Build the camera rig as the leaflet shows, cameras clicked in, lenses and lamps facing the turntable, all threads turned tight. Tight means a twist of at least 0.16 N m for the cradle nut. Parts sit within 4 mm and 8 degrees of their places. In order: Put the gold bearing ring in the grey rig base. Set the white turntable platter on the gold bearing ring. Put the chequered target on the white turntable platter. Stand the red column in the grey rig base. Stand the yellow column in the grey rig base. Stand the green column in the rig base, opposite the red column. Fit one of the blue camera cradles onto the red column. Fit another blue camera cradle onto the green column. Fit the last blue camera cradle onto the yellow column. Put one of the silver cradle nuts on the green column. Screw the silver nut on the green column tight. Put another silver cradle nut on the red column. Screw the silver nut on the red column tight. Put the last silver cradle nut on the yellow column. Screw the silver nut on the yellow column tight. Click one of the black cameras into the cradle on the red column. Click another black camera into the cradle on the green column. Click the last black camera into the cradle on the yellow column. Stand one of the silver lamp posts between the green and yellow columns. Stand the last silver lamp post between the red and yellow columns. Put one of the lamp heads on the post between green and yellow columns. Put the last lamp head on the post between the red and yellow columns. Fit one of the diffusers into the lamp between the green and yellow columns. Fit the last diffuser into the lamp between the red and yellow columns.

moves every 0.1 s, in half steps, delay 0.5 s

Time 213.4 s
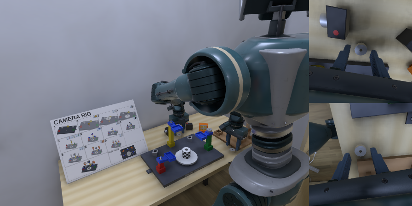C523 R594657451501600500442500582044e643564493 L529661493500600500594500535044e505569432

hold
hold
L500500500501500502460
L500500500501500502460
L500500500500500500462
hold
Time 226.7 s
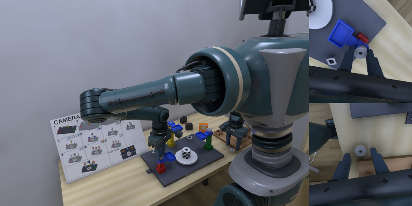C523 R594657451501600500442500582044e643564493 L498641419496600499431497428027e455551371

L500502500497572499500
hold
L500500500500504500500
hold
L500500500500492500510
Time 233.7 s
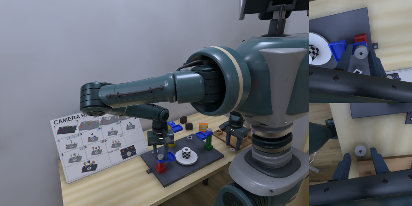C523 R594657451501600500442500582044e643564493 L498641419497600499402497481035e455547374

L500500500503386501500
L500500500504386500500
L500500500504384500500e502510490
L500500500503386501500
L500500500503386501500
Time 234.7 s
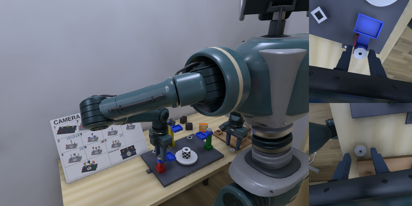C523 R594657451501600500442500582044e643564493 L498641419497600499571501430035e456556367

L500500500503384501500
L498500501503386501500
L501500502503384503500e502510495
L500500500503384503500
L500500500503394501500
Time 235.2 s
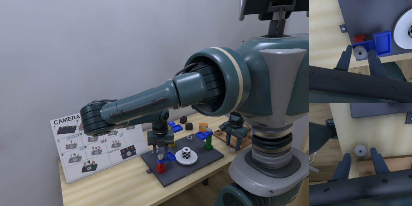C523 R594657451501600500442500582044e643564493 L498641419497600499599503515035e457559365

L500502500502432499500
L500500500502474499500
hold
L500500500500500500500
L500500500498508501487
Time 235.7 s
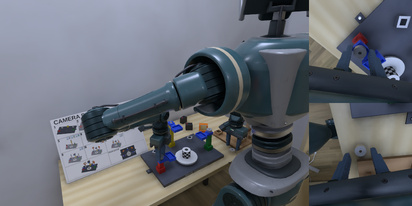C523 R594657451501600500442500582044e643564493 L498641419496600499537503593035e458562363

L500500500498550501500
L500500500497596499500e495486509
L500500500497620499493
L500500500497622499500
L500500500497624497500
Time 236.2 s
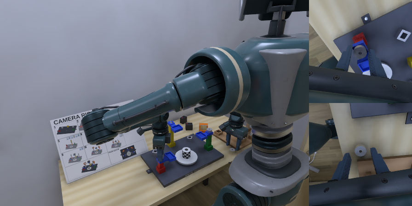C523 R594657451501600500442500582044e643564493 L498641419497600499519502598030e458563362

L501502502495626498500e494486511
L501502502496626500500
L503502501497624499500
L502502499497624497500e497484512
L502500499495624498500
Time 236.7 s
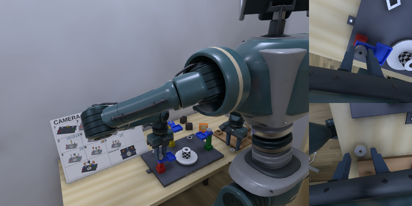C523 R594657451501600500442500582044e643564493 L498641419497600499588504548027e457561364

L502500499495624498500
L502500499495624498500
L502500499497626499500
L502500499497624499500e498484516
L502500499496624500500
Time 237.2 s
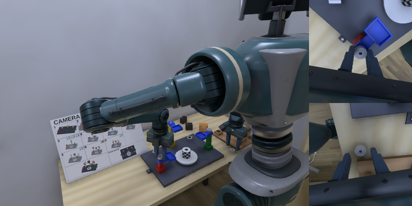C523 R594657451501600500442500582044e643564493 L498641419497600499574502433025e456556367

L500502500496624500500
L500502500495624498500
L500502500495624498500e499484518
L500502500497624499500
L500502500497624499500
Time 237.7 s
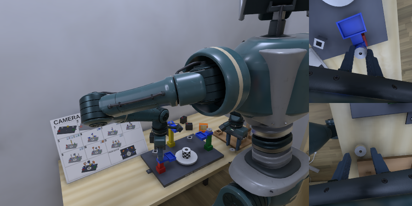C523 R594657451501600500442500582044e643564493 L498641419497600499472498404025e455552370

L500502500496626500500e499478522
L501502502495616498500
L501502502497574499500
hold
L500502500500506500500
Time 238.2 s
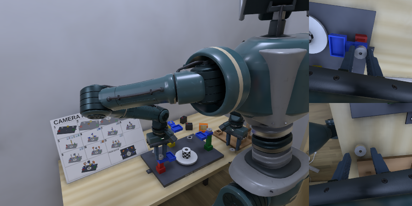C523 R594657451501600500442500582044e643564493 L498641419497600499404497473025e455549373

hold
hold
R500514500e510516493 L501502502503452501510
R500526500e514528487 L501502502503406501500
R500530500e512526488 L500500500503386503500
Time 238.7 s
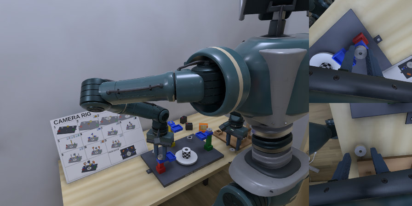C523 R594657451501600500442500582044e643564493 L498641419497600498408498539025e455545376

R498524501e503518492 L499498498503384503500
R500516500e501508497 L500500500505386502500
R500508500498500501500 L500500500504386500500
L500500500504384500500
L500500500503386501500
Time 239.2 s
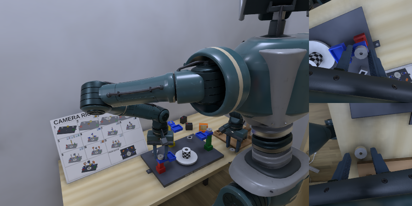C523 R595661451501600500442501582044e644567492 L498641419497600498400497498035e455547375

L500500500503386503500e502512495
L500500500503384503500
L500500500503384501500
L500500500503386501500
L498500501503386501500
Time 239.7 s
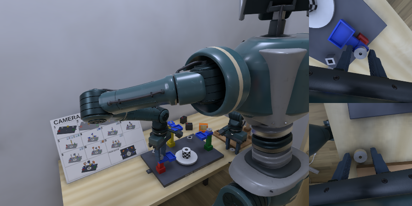C523 R594664451501600500442501582044e645569491 L498641419497600499451498413035e455552370

L500500500503386503500
L500500500503386503500e501508493
L500500500504384500500
L501502502504384500500
L500502500503386501500
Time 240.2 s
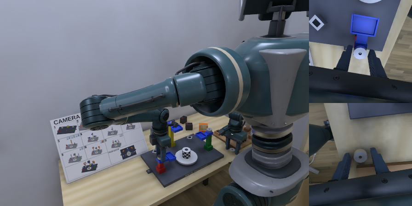C523 R594664451501600500442501582044e645570491 L498641419497600498550500413035e456555368

L500500500503386501500
L500500500503386503500e502508495
L500500500503386503500
L501500502504386500500
L500500500504384500500
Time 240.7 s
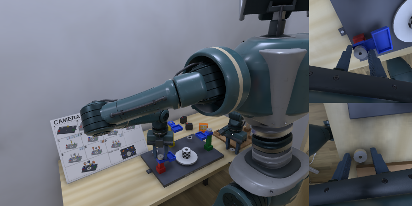C523 R594664451501600500442501582044e645569491 L498641419497600499600503499035e457559365

L499500498503392501500
L500500500501432502500
hold
hold
hold
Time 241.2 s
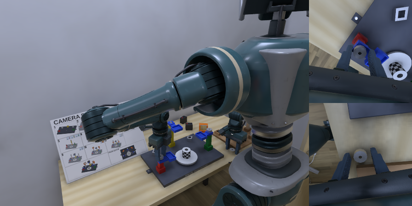C523 R594664451501600499442501582044e645569491 L498641419497600499552502586035e458562363

L500500500499550498487e496488506
L500500500497598499500
L500500500497620499500
L502500499497622497500
L502500499497624497500e494482511
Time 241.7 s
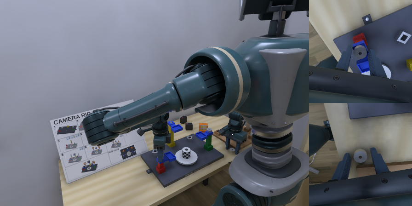C523 R594664451501600499442501582044e645569491 L498641419497600498513502599035e458564362

L502500499496622500495
L501500502496622500500
L503500501495624498500
L503500501497624497500
L503500501497624499500e497486512
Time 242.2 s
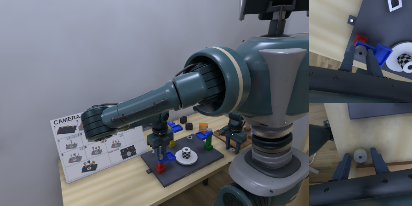C523 R594664451501600500442501582044e645569491 L498641419497600499591503542026e457560364

L503500501497622499500
L503500501497622497500
L503500501497624497500
L503500501497624499500e498484516
L503500501497624499500
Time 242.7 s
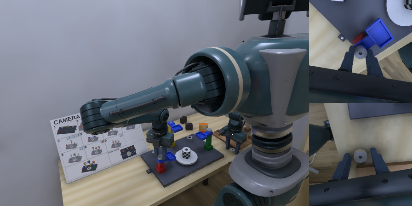C523 R594664451501600500442501582044e645569491 L498641419497600499585502447026e456558366

L503500501497624497500
L503500501495624498500
L502500499496624500500e497482519
L502500499497624499500
L502500499497614499500
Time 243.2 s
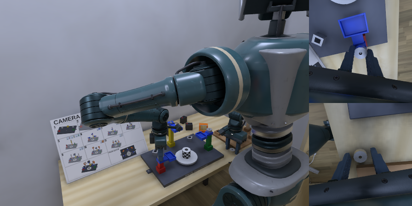C523 R594663451501600500442501582044e645569491 L498641419497600499491499400026e456554369

L502500499497572499500
L500500500497528499500
hold
hold
L500500500500544500500
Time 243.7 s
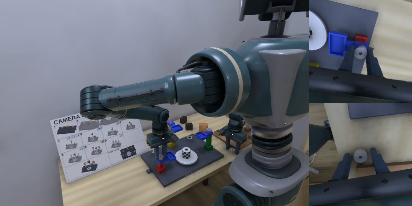C523 R594664451501600499442501582044e645570491 L498641419497600499407497464026e455549373

L500500500497588499500
L500500500496610500500e501480522
L503500501497604499500
L503500501497568499500
L502500499497528499500
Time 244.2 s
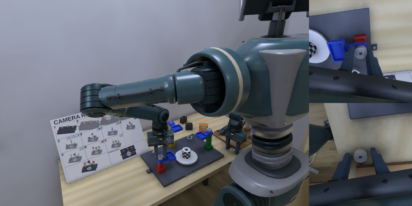C523 R594664451501600500442501582044e645570491 L498641419497600499401497488026e455548374

L502500499500506500492
L500500500500500500504
L500500500500500500500
hold
hold
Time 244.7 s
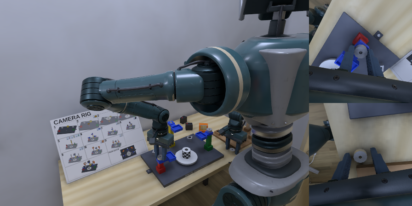C523 R594664451501600500442501582044e645569491 L498641419496600499420498560027e455545377

R500500500500500500460 L500500500500500500514
R500500500500500500460
R500500500500500500460
hold
hold
